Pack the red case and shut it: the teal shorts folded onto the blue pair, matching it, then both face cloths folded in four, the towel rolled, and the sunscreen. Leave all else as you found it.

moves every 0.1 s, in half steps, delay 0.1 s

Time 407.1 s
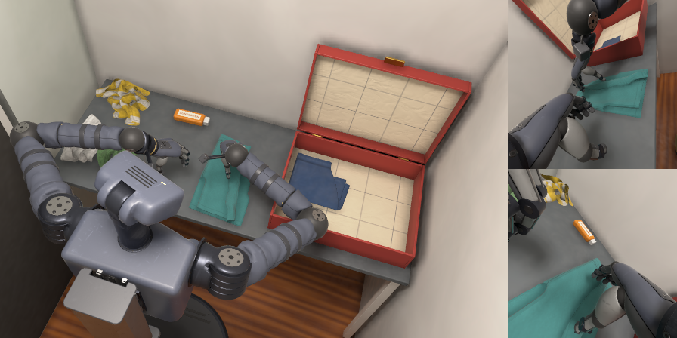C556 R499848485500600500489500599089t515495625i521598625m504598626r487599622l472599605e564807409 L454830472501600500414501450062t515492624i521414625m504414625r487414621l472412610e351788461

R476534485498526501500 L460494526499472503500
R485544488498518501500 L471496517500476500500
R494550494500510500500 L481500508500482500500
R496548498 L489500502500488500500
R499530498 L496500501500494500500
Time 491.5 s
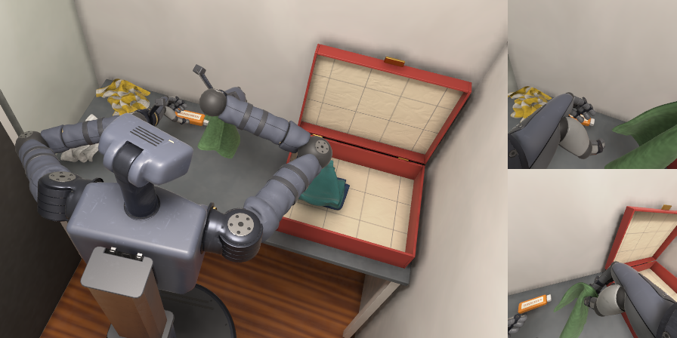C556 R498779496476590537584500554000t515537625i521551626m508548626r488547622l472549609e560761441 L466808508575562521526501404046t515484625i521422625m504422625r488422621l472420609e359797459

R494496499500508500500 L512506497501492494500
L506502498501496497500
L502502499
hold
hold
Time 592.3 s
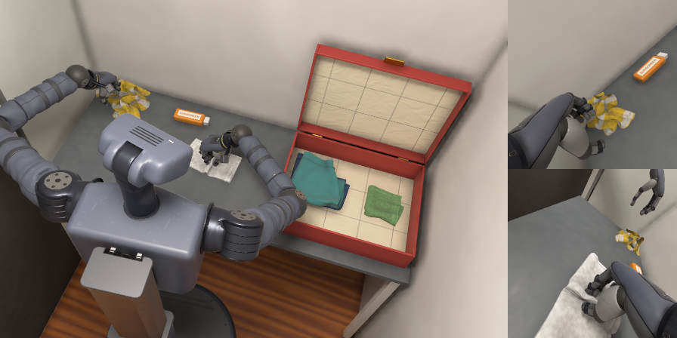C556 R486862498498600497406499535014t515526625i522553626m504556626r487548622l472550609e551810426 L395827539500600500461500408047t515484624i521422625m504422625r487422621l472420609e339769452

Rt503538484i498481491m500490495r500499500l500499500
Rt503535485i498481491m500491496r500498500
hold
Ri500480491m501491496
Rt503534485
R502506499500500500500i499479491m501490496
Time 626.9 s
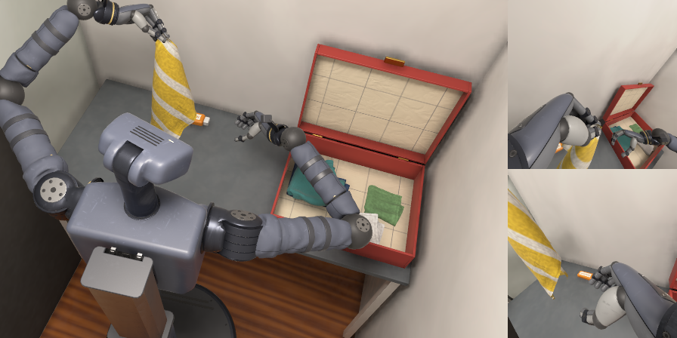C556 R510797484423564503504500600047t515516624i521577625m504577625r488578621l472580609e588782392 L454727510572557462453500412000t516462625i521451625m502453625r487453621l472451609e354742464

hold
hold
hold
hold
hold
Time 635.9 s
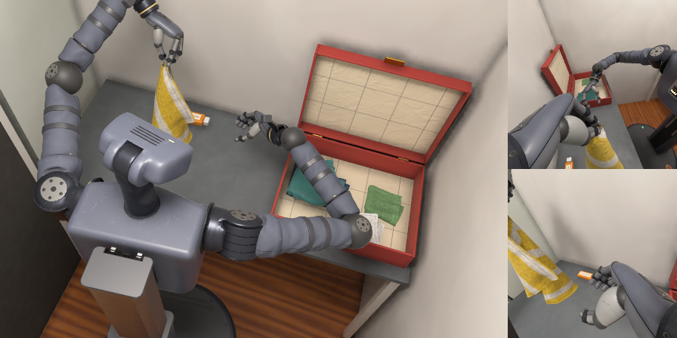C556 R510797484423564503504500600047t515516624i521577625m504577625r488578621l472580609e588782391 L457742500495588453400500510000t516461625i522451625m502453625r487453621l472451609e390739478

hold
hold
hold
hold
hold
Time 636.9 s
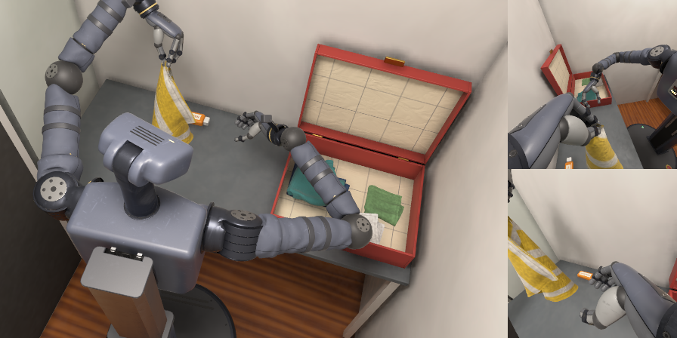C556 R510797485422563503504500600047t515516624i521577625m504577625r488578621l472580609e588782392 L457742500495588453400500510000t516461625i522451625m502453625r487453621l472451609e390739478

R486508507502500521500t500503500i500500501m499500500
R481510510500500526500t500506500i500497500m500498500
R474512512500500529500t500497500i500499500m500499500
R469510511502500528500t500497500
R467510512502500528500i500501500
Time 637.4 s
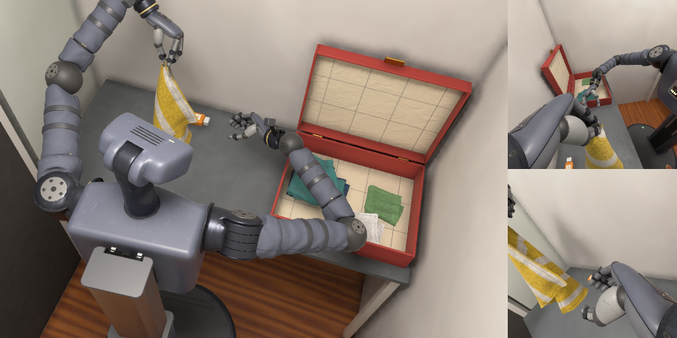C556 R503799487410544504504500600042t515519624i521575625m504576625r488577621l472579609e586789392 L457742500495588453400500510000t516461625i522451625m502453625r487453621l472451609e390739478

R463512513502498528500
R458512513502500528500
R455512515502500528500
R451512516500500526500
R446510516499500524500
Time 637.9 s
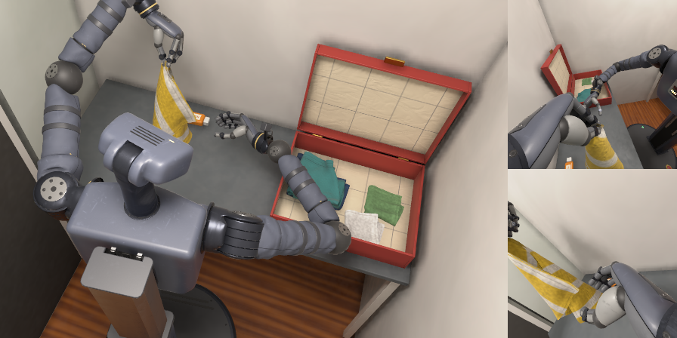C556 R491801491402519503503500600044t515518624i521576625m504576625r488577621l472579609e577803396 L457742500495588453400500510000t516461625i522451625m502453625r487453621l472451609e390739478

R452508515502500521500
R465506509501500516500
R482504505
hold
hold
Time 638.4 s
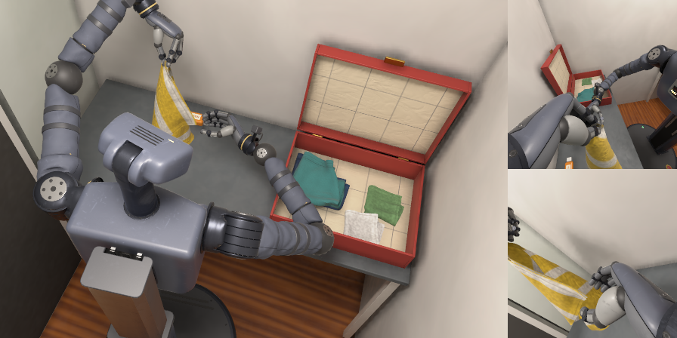C556 R483802494400507503503500600044t515517624i521576625m504576625r488577621l472579609e570811399 L457742500495588453400500510000t516461625i522451625m502453625r487453621l472451609e390739478

hold
hold
hold
hold
hold
hold
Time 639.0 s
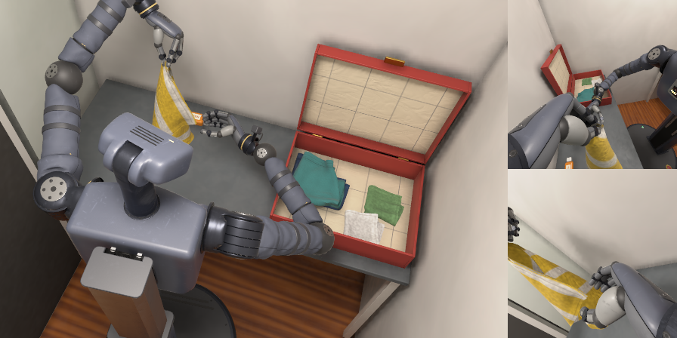C556 R483802494400507503503500600044t515517624i521576625m504576625r488577621l472579609e570811399 L457742500495588453400500510000t516461625i522451625m502453625r487453621l472451609e390739478

hold
hold
hold
hold
hold
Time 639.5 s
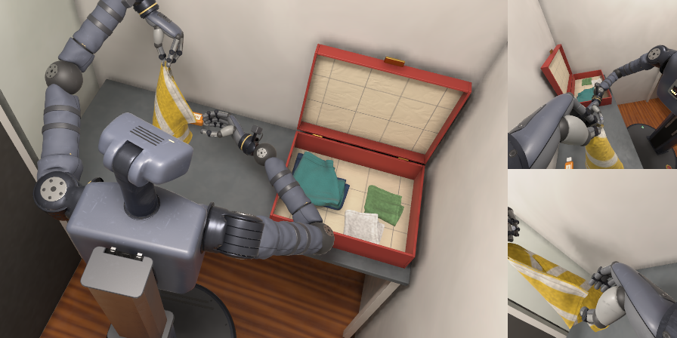C556 R483802494400507503503500600044t515517624i521576625m504576625r488577621l472579609e570811399 L457742500495588453400500510000t516461625i522451625m502453625r487453621l472451609e390739478

hold
hold
hold
hold
hold
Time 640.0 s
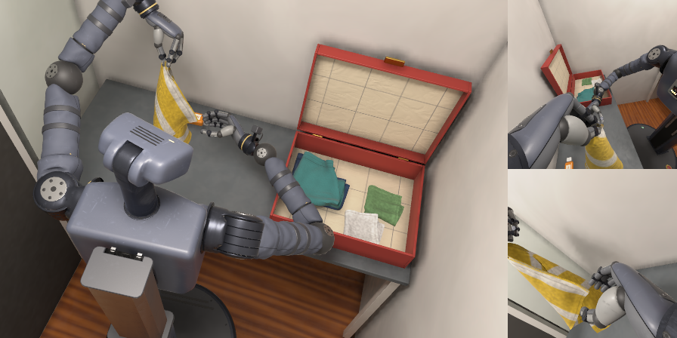C556 R483802494400507503503500600044t515517624i521576625m504576625r488577621l472579609e570811399 L457742500495588453400500510000t516461625i522451625m502453625r487453621l472451609e390739478

hold
hold
hold
hold
hold
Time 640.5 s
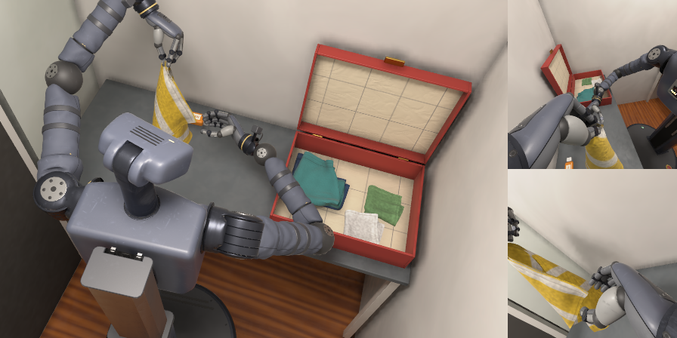C556 R483802494400507503503500600044t515517624i521576625m504576625r488577621l472579609e570811399 L457742500495588453400500510000t516461625i522451625m502453625r487453621l472451609e390739478

hold
hold
hold
hold
hold
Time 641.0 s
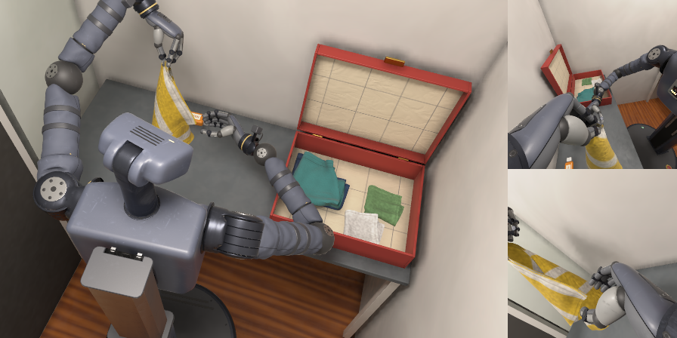C556 R483802494400507503503500600044t515517624i521576625m504576625r488577621l472579609e570811399 L457742500495588453400500510000t516461625i522451625m502453625r487453621l472451609e390739478

hold
hold
hold
R490500499
R479500502
R468502502e499492520
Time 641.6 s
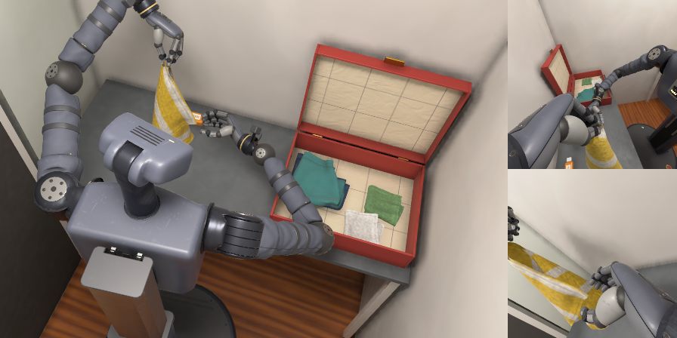C556 R482802494400507503503500600044t515517624i521576625m504576625r488577621l472579609e570811400 L457742500495588453400500510000t516461625i522451625m502453625r487453621l472451609e390739478

R459502503e498490526
R456502503e495492529
R456502503e494490530
R465502501e495490525
R475502502e495492518
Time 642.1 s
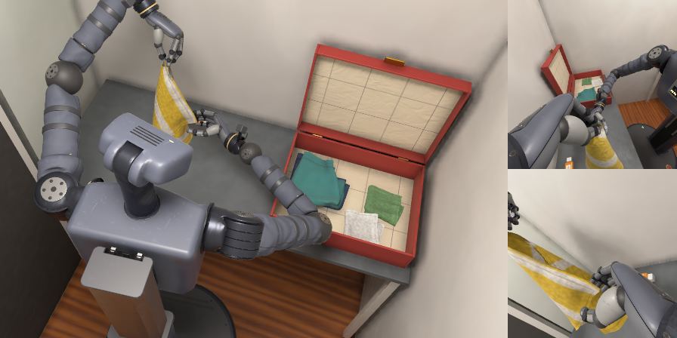C556 R470803495400507503503500600044t515517624i521576625m504576625r488577621l472579609e568809408 L457742500495588453400500510000t516461625i522451625m502453625r487453621l472451609e390739478

Re498496511 L500500500
hold
R500500500
hold
hold
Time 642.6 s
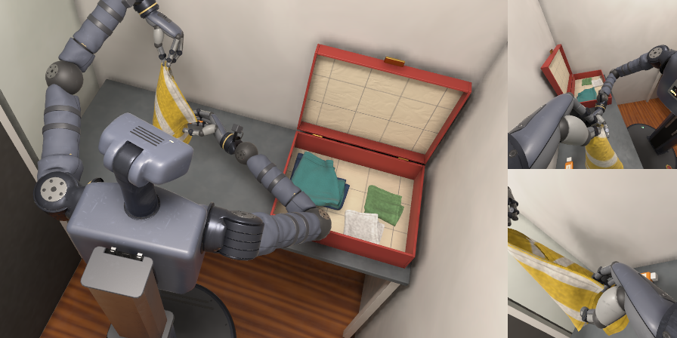C556 R469803495400507503503500600044t515517624i521576625m504576625r488577621l472579609e568808409 L457742501495588453400500510000t516461625i522451625m502453625r487453621l472451609e390739478

hold
Rt500505500i500495500m500496500r500495500l500495500
hold
Ri500495500m500496500r500495500l500495500
Rt500504500i500495500m500496500r500496500l500495500
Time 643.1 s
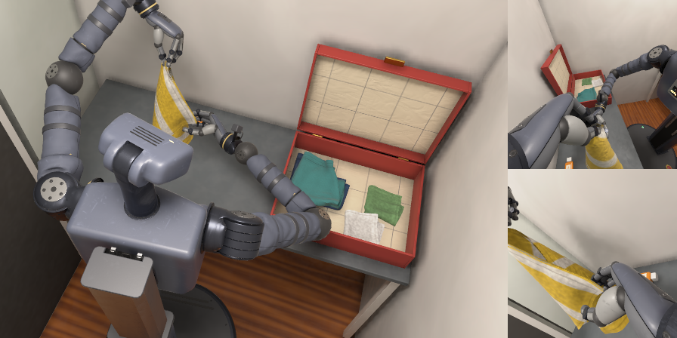C556 R469803495400507503503500600035t515522624i521571625m504572625r488572621l472574609e568808409 L457742500495588453400500510000t516461625i522451625m502453625r487453621l472451609e390739478

Ri500496500m500496500r500496500l501495500
Rt500503500i500495500m500496500r500496500l501495500
Rt500504500i500495500m500496500r500496500l500495500
Rt500504500i500495500m500496500r500496500l500495500
Rt500504500i500495500m500496500r500496500l500495500
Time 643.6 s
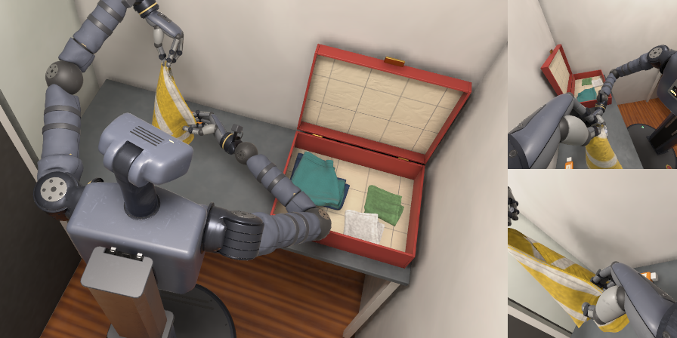C556 R469803495400507503503500600023t515527624i521564625m504566625r488565621l472566609e568808409 L457742500495588453400500510000t516461625i522451625m502453625r487453621l472451609e390739478

Rt500504500i500495500m500496500r500496500l500495500
Rt500504500i500495500m500496500r500496500l500495500
Rt500504500i500495500m500496500r500496500l500495500
Rt500504500i500495500m500496500r500496500l500495500
Rt500504500i500495500m500496500r500496500l500495500
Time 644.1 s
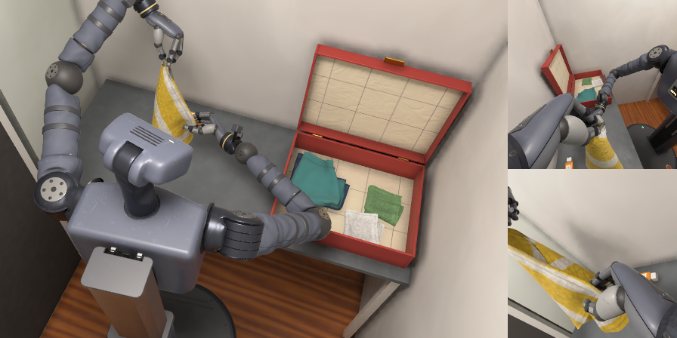C556 R469803495400507503503500600010t515533624i521556626m504560625r488559621l472559609e568808409 L457742501495588453400500510000t516461625i522451625m502453625r487453621l472451609e390739478

Rt500504500i500495500m500496500r500496500l500495500
Rt500504500i500494499m500495500r500495500l500495500
Rt500505500i500494499m500495500r500495500l500495500
Rt499506500i500494499m500495500r500495500l501495500
Rt500507499m500495500r500495500
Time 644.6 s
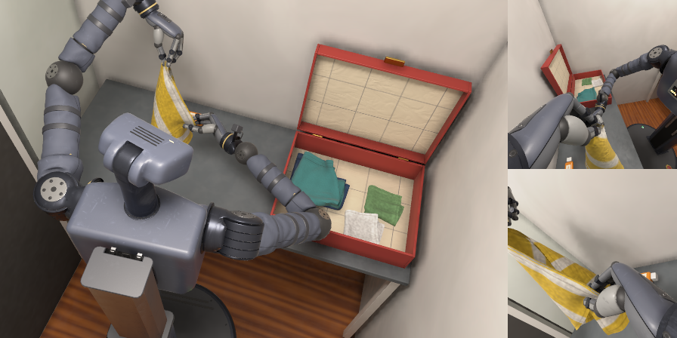C556 R469803495400507503503500600002t515536625i521552626m504552625r488552622l472551609e568808409 L457742500495588453400500510000t516461625i522451625m502453625r487453621l472451609e390739478

Rt500506499i500497499m500495500r500495500
Rt500506498i499497499m500499499
Rt502519493i498490496m500497497
Rt503531487i498483493m501494496
Rt505537482i498479490m501491495
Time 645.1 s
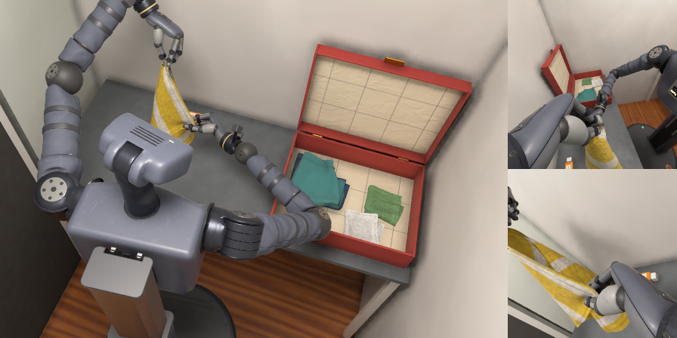C556 R469803495400507503503500600000t514538625i520552626m504551625r488547622l473549609e568808409 L457742500495588453400500510000t516461625i522451625m502453625r487453621l472451609e390739478

hold
hold
hold
Ri498480491
hold
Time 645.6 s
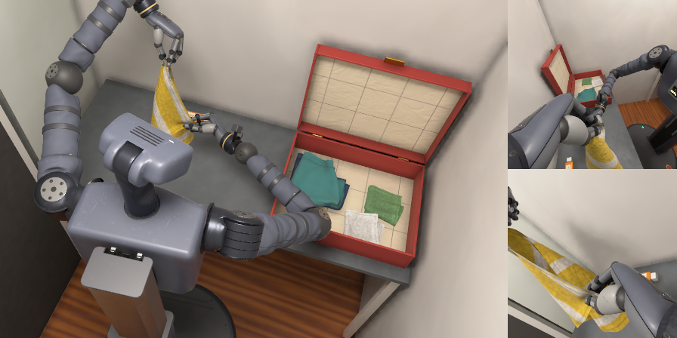C556 R469803495400507503503500600000t514539625i521551626m505551625r488547622l473549609e568808409 L457742500495588453400500510000t516461625i522451625m502453625r487453621l472451609e390739478

hold
hold
hold
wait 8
B498500498
B487500489
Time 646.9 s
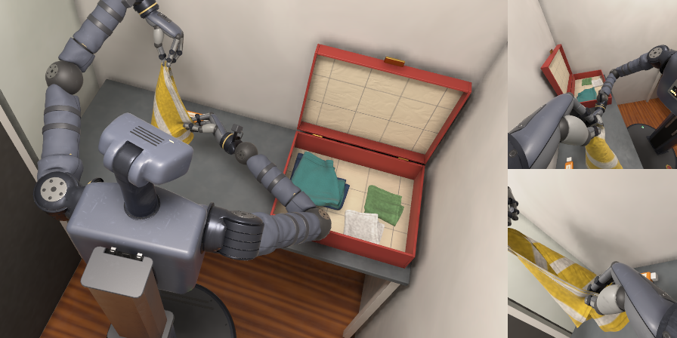C556 R469803495400507503503500600000t514539625i521551626m505551625r488547622l473549609e568808409 L457742500495588453400500510000t516461625i522451625m502453625r487453621l472451609e390739478

B472501476
R502496489 L501494487 B461501465
B460501465
B469501473
R498500504 B485500487
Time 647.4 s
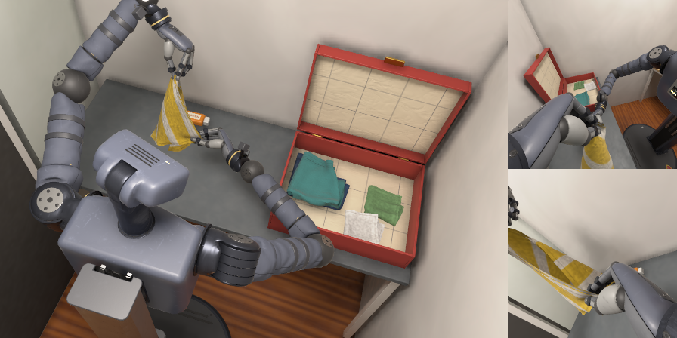C556 R478803475401507513513500599000t514539625i521551626m505551625r488547622l473549609e567808379 L466741482491588454402500520000t516460625i522451625m502453625r487453621l472451609e398739466

R499508520
hold
hold
hold
R498494487 L499492484
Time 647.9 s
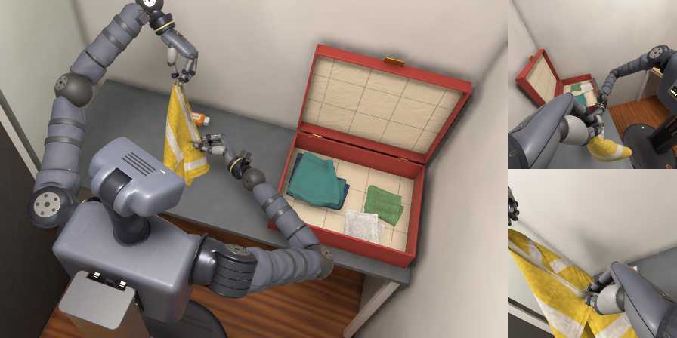C556 R478804475401507514514501599000t514539625i521551626m505551625r488547622l473549609e567808378 L467742483490588453402500521000t516460625i522451625m502453625r487453621l472451609e398739466

hold
L499504510500500500500
hold
hold
hold
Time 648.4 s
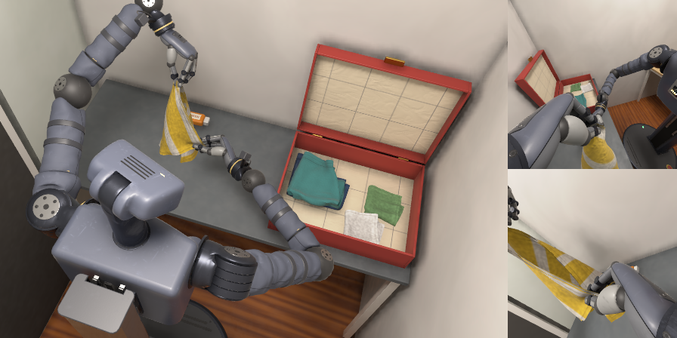C556 R478803475401507514514500599000t514539625i521551626m505551625r488547622l473549609e567808378 L467742482490588454402500521000t516460625i522451625m502453625r487453621l472451609e398739466

hold
hold
hold
hold
hold
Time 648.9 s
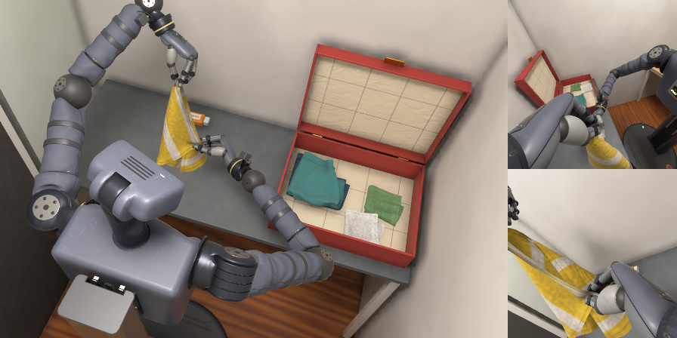C556 R478803474401507514515500599000t514539625i521551626m505551625r488547622l473549609e567808378 L467742482490588454402500521000t516460625i522451625m502453625r487453621l472451609e398739466

hold
hold
hold
hold
L500500500
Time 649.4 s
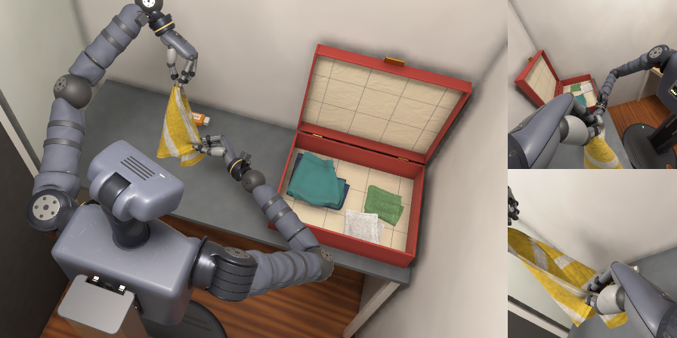C556 R478803474401507514515500599000t514539625i521551626m505551625r488547622l473549609e567808378 L467742482490588454402500521000t516460625i522451625m502453625r487453621l472451609e398739466

hold
hold
hold
hold
hold
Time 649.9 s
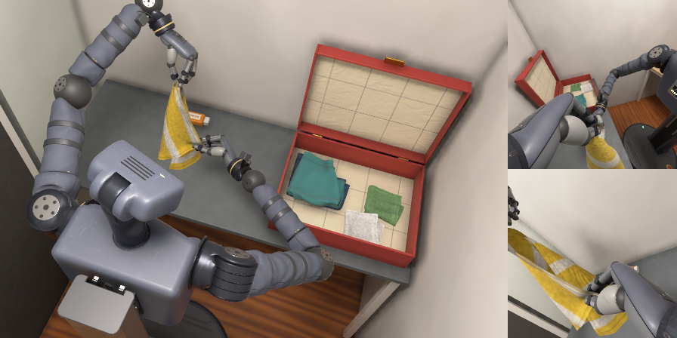C556 R478803474401507514514500599000t514539625i521551626m505551625r488547622l473549609e567808378 L467742482490588454402500521000t516460625i522451625m502453625r487453621l472451609e398739466

hold
hold
hold
hold
hold
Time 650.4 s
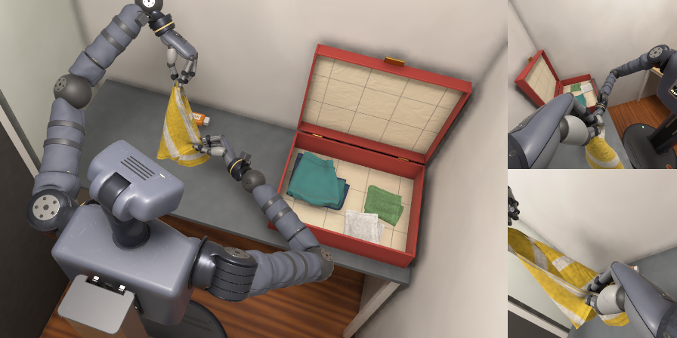C556 R478803474401507514514500599000t514539625i521551626m505551625r488547622l473549609e567808378 L467742481490588454402500521000t516460625i522451625m502453625r487453621l472451609e398739466

hold
hold
hold
hold
hold
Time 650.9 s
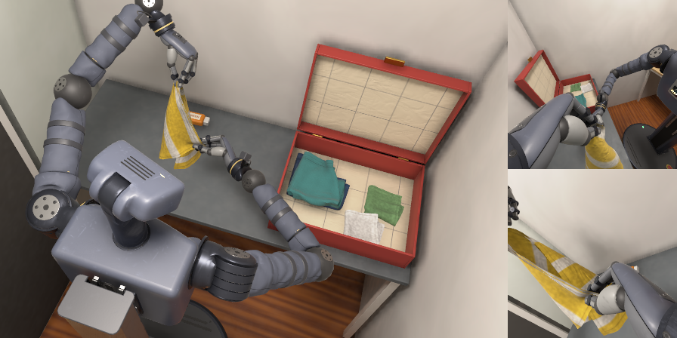C556 R478803474401507514514500599000t514539625i521551626m505551625r488547622l473549609e567808378 L467742481490588454402500521000t516460625i522451625m502453625r487453621l472451609e398739466

hold
hold
hold
hold
hold
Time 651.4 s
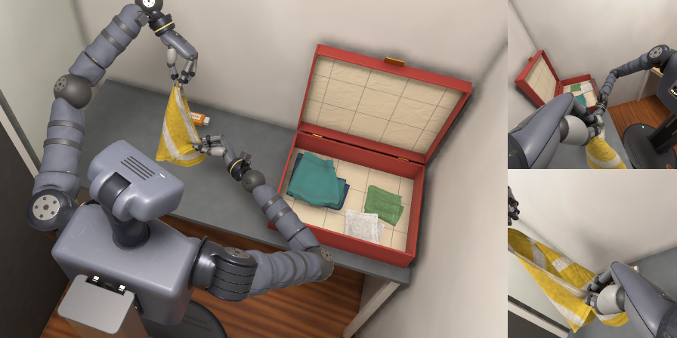C556 R478803474401507514514500599000t514539625i521551626m505551625r488547622l473549609e567808378 L467742481490588454402500521000t516460625i522451625m502453625r487453621l472451609e398739466

hold
hold
hold
hold
R506494498499500498500 L497498499497496499500
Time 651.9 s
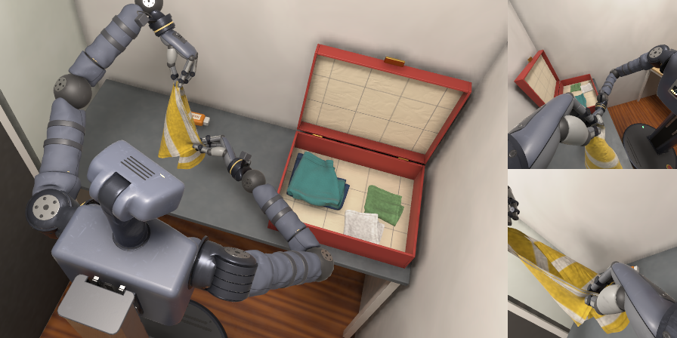C556 R478803474401507514514500599000t514539625i521551626m505551625r488547622l473549609e567808378 L467742482490588454402500521000t516460625i522451625m502453625r487453621l472451609e398739466

R514488496499500496500 L494494502494490499500
R519482492500500493500 L491492504492482498500
R524478489499502491500 L489490502492478498500
R526472488499502491500 L488490500490478499500
R527472490499500491500 L490490499489476498500
